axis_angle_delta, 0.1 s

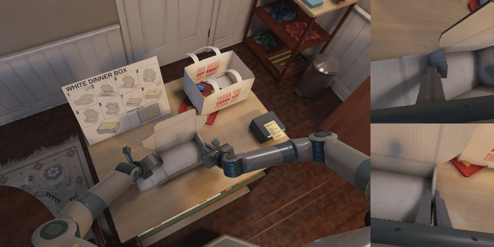R 617 -77 44, 71 -1 -71, 1 -100 2, 6. L 647 140 26, 28 -54 -79, -1 -83 56, 0. Base. Camera 225 266 1106, 44 -26 -86, -45 -89 4

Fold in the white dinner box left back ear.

right position: -0.1 -0.1 -0.3; rotation: -0.83 -0.25 -0.50 0.4; gripper: 0.6
left position: 0.8 -3.1 0.0; rotation: -0.36 -0.76 0.54 0.7; gripper: 0.3
base: 0.0 0.0 0.0
